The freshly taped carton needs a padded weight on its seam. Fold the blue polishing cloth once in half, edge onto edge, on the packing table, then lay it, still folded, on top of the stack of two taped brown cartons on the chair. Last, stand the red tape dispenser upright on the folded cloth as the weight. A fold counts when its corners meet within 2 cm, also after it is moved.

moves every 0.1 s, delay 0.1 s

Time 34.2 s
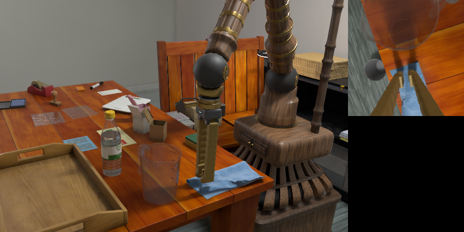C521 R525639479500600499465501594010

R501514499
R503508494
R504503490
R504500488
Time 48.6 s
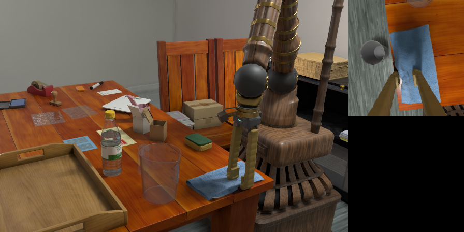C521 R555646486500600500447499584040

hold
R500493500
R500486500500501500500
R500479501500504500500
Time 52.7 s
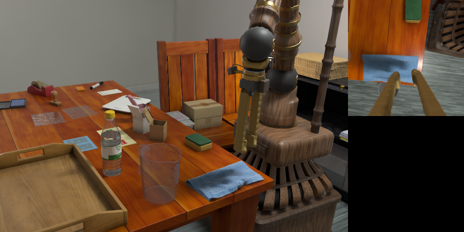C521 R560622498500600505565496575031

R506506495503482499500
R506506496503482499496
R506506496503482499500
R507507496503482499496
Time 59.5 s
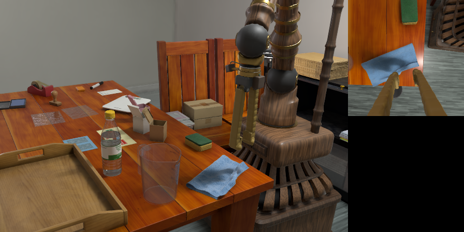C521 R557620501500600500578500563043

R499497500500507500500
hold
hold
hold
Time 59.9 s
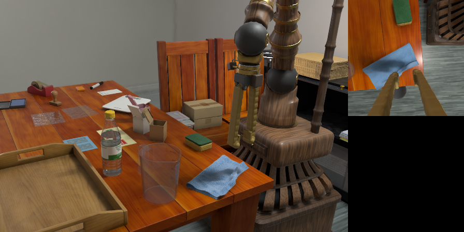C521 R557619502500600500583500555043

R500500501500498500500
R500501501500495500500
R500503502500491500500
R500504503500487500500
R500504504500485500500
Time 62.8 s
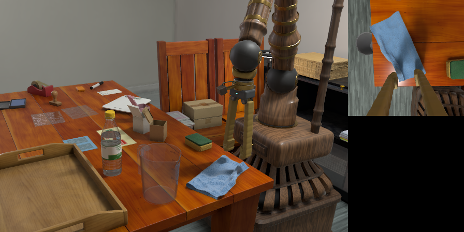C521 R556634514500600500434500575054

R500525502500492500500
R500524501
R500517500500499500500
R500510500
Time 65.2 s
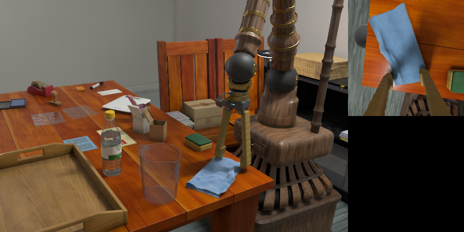C521 R554643517500600500427500568082

R498479497500513500500
R498488497500517500500
R498492497500518500493
R497491496500518500493
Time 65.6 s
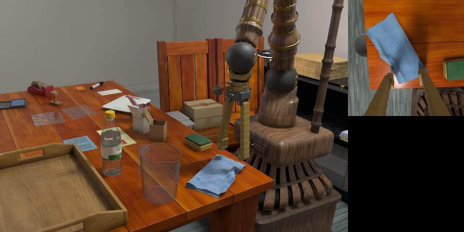C521 R553634515500600500446500584073

R497491496500518500500
R498492496500518500496
R498492496500518500500
R498492496500518500496
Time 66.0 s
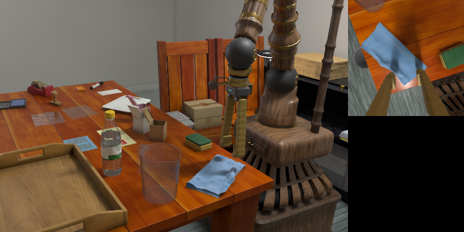C521 R552631514500600500471500596065

R498491497500519500500
R498492497500519500496
R498492496500518500500
R498492496500518500497
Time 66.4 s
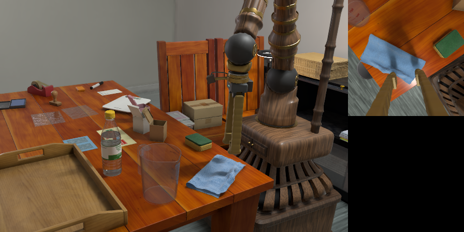C521 R551627512500600500499500600057

R497492497500518500500
R497492497500518500496
R498491496500518500500
R498491496500518500496
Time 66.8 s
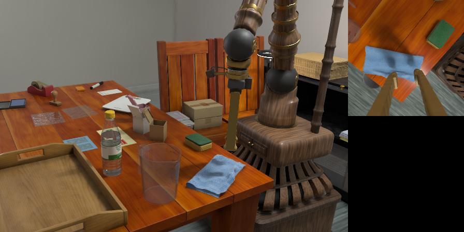C521 R550624510500600500526500596050

R498492496500518500500
R498492496500518500497
R498492497500517500500
R498493497500515500500
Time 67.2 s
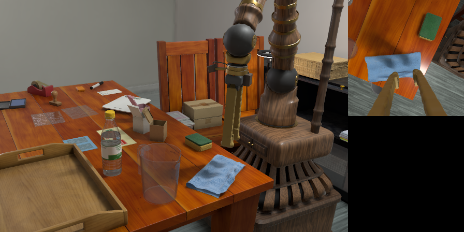C521 R549621509500600500549500587043

R498495498500511500500
R499497499500506500500
hold
R500499500500501500500
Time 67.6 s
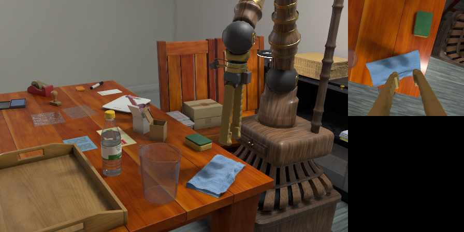C521 R549619508500600500560500580043

hold
hold
R498502496
R494505491500499500500
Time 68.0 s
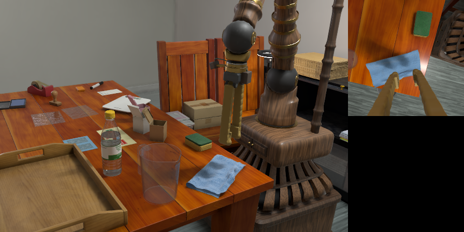C521 R548619508500600500561500579043

R489511483500498500500
R484515476499497500500
R480519470500496500500
R477521466500496500500
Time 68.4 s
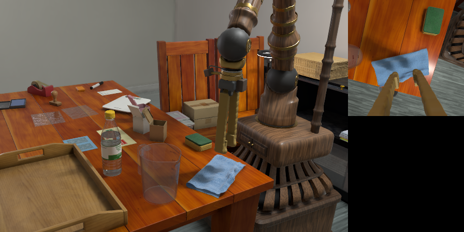C521 R543624500501600500558500581043

R476523464499496501500
R477523465499496501500
R482526472499496501500
R487530481
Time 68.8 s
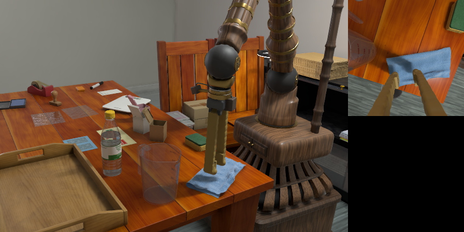C521 R533636483501600501552499585043

R493526490
R498520497
R500513500
R500509501
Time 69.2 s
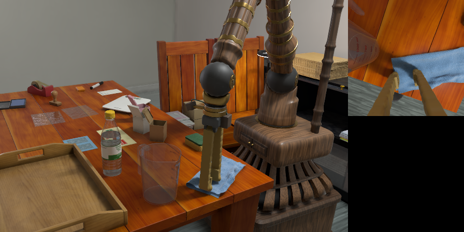C521 R531645481500600500552500586043

hold
R500502500500499500490
hold
R500502501
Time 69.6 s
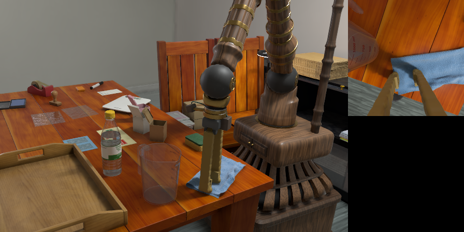C521 R531646481500600500551500586043

hold
R501502501
hold
R501502501500500499490
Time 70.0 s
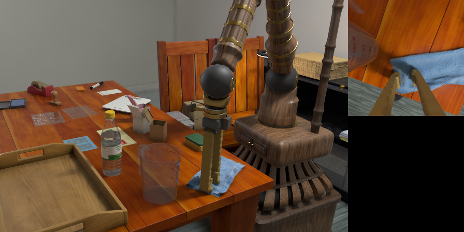C521 R531646481499600500551501586034

R501502501500500499490
R501502501501500500490
R501502502501500500492
R501502502500500500490
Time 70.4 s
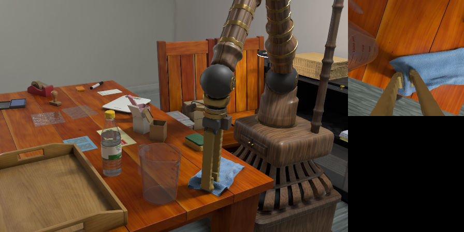C521 R531646481500600500551500586016

R501502502
R502502502501500499494
R502502503501500499495
hold
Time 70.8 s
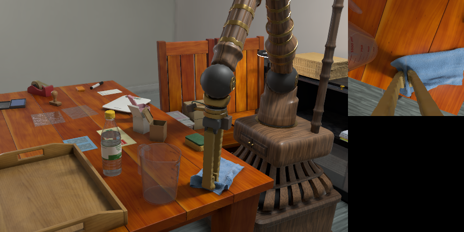C521 R531646481500600500551500586005

R501502502
R501502502
hold
hold
R502496503
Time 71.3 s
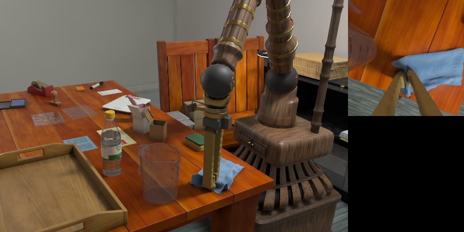C521 R531646482500600500551500586004

R503487505
R503473506
R504461508
R505451508
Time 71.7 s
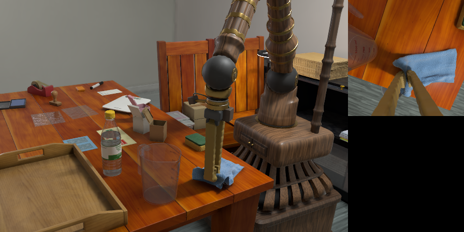C521 R533638484500600500551500586004

R505447508
R504445506
R503446505
R502446507
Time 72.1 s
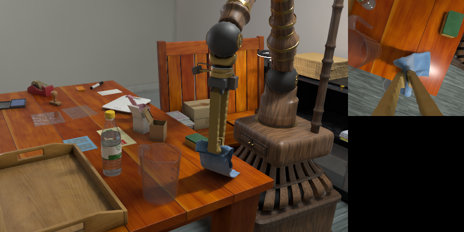C521 R534615487500600499551501586004

R502448513501501500500
R502455525501502500500
R503463537
R504472545500502499500
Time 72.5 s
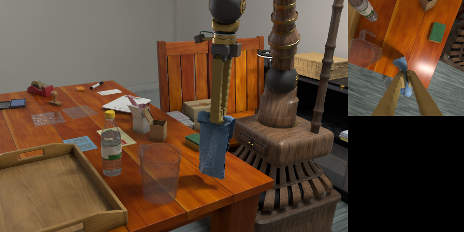C521 R535594495500600500553501585004

R505478549501503499500
R505481551501503500500
R505481551501502500500
R505481551501502500500
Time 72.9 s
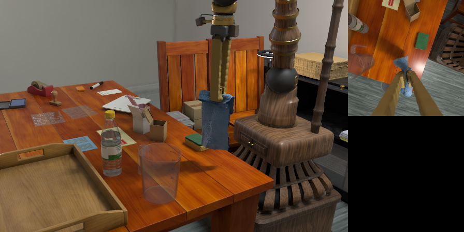C521 R538583519500600499556501583004

R504481551502502500500
R504481551502503500500
R505481552
R504481552501502500500
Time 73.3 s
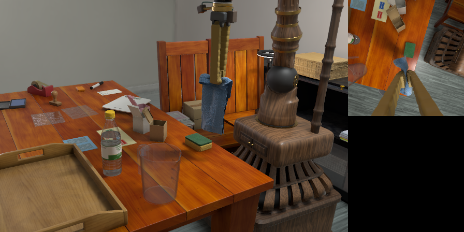C521 R539575542500600499559501581004

R503481551501503500500
R500483552502503500500
R494485552502503500500
R487489551502503500500
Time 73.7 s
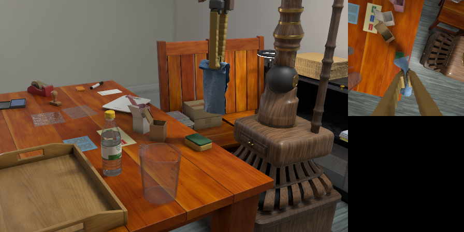C521 R540569562501600498562501579003

R481492550502503501500
R475496549502503501500
R470499546502503500500
R468501545502503500500
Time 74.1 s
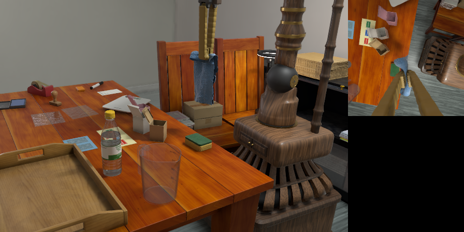C521 R531566583501600498565501576003

R469502546503503501500
R471503547503503501500
R474503549502503501500
R478504551502503501500
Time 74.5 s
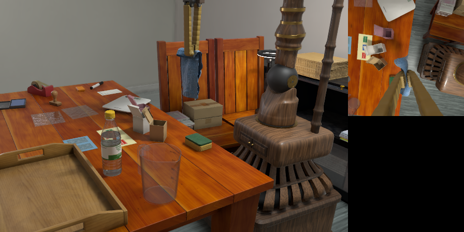C521 R518566603502600498569500573003

R481505552502503502500
R483505552502503501500
R485505553502503501500
R486506554503503501500
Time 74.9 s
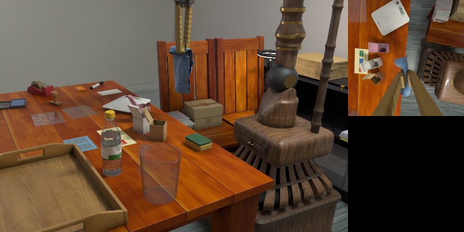C521 R510569628501600498572501569003

R487506554503503501500
R489507554502503500500
R491507554502503500500
R494508554503503501500
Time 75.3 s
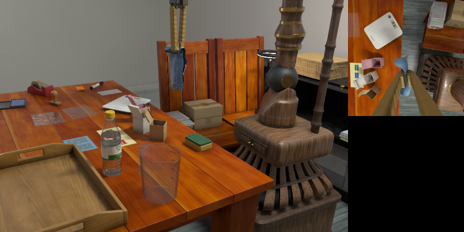C521 R505571651501600498575501566003

R496510555503503501500
R499511555502503500500
R502512554502503500500
R504513554503503500500
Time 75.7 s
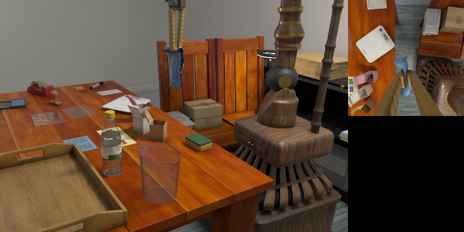C521 R505576675500600498578501562003

R506514554503503500500
R509514553502503500500
R511515552502503500500
R512516552503503500500
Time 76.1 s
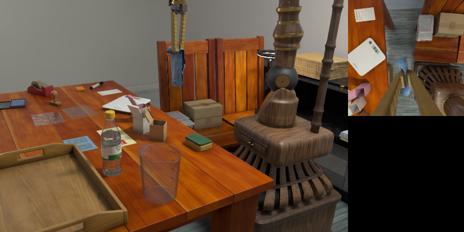C521 R508581695500600498581502559003

R513516552503503500500
R514516551502503499500
R514516551502503499500
R516515551502503500500
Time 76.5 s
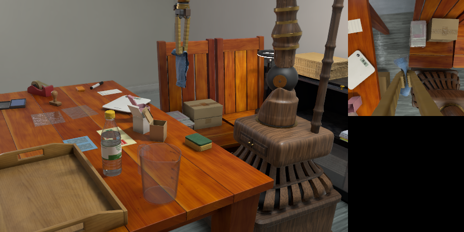C521 R515589719500600498583501555003

R518515551502503499500
R520515550503503499500
R521516549503503499500
R524516548502503499500
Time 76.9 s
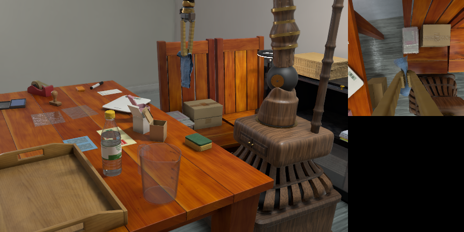C521 R523595741500600498586501551003

R525515547502503499500
R527514546502503499500
R527514542502502499500
R517509527
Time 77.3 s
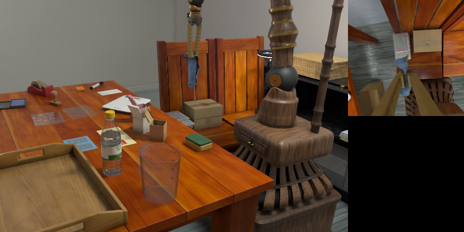C521 R535602760499600498588501548003

R506503510
R500500502
hold
hold
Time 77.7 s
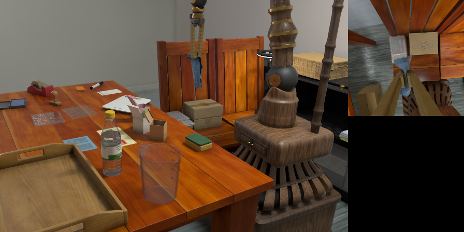C521 R536602762500600500588500548003

hold
hold
hold
R514506518500502500500
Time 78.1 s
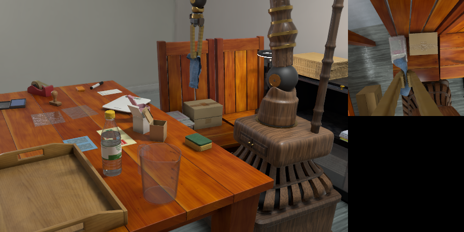C521 R536602762500600500588500548003

R528511535500503500500
R535513541500503500500
R536512540
R536513540501502499500
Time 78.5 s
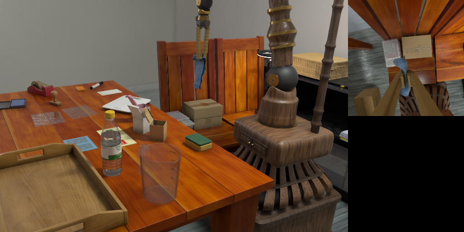C521 R548607776499600499589501545003

R537513540501503499500
R537513540501503499500
R537513540502502499500
R537512539502502499500
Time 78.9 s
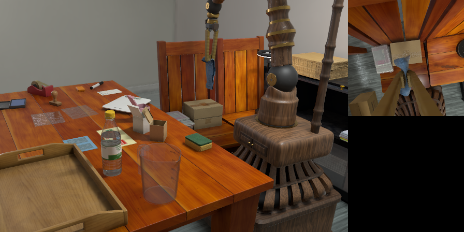C521 R563613794499600499591502542003

R537512539501503498500
R537512540501503498500
R537513539
R534512537502502499500
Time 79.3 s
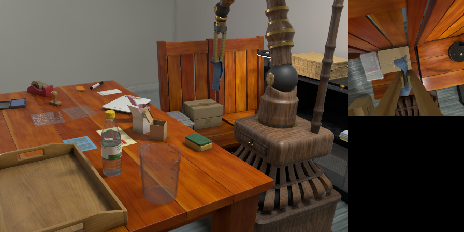C521 R581619813499600499592501538003

R530511532
R522507524501502499500
R514504515
R507502507
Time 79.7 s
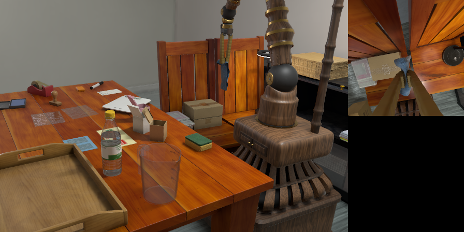C521 R591622823499600499593501536003

hold
R500500501501500499500
hold
R500499500
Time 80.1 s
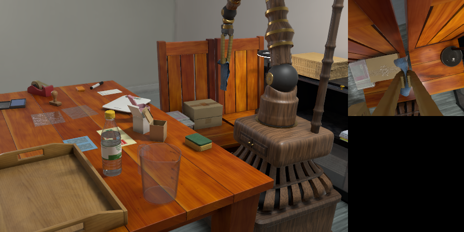C521 R591623824500600500593500536003

hold
hold
R499506498
R498514496500499500500
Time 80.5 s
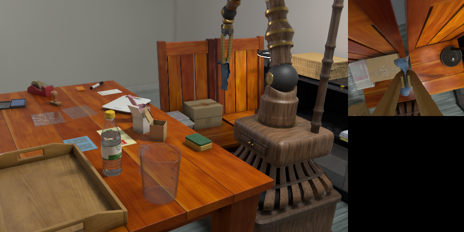C521 R591623824500600500593500536003

R496525494500498500500
R495535491500498500500
R494540490500498500500
R492541489500498500500
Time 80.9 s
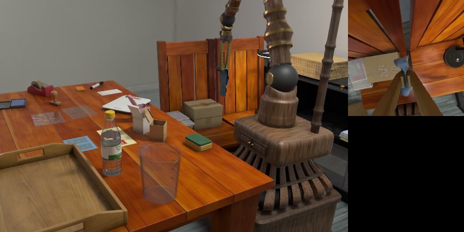C521 R589638820501600500592500539003

R488540488500498501500
R484538487500498501500
R478534487
R472530486
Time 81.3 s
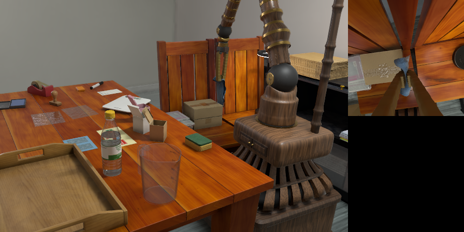C521 R582654815500600500591500541003

R468526485
R466523485
R466522485
R467522485
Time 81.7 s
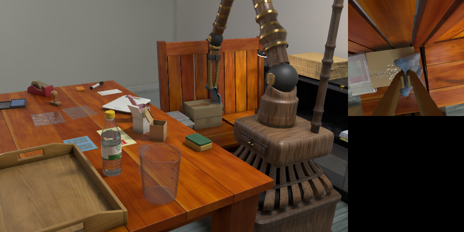C521 R567665808501600500591499541003

R467521485500499501500
R467520485
R469518486500500501500
R471516487
